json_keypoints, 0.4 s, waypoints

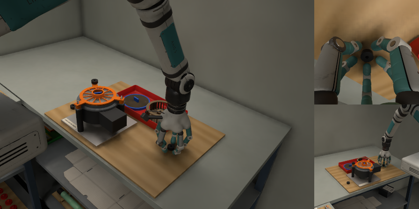R 593 -140 26, 0 -1 -100, 97 -25 0, 39, tips 0 -28 147, 27 -9 146, 16 22 146, -16 23 146, -26 -8 146. Base. Camera -59 -485 652, 71 46 -53, 58 -81 7
{"arm": {"points": [593.5, -139.5, 145.8, 564.2, -132.8, 25.9, 621.7, -147.6, 25.8], "thumb": [0.0, -27.8, 147.0], "index": [26.6, -9.3, 146.1], "middle": [15.9, 22.5, 146.3], "ring": [-15.7, 22.9, 146.2], "little": [-26.3, -8.5, 146.4]}, "base": [0.0, 0.0, 0.000]}

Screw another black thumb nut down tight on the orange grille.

{"arm": {"points": [593.3, -138.2, 145.3, 563.9, -131.5, 25.4, 621.5, -146.3, 25.2], "thumb": [0.0, -26.8, 146.0], "index": [26.3, -9.6, 146.0], "middle": [16.0, 22.4, 146.3], "ring": [-16.3, 23.7, 146.0], "little": [-25.9, -7.7, 146.3]}}
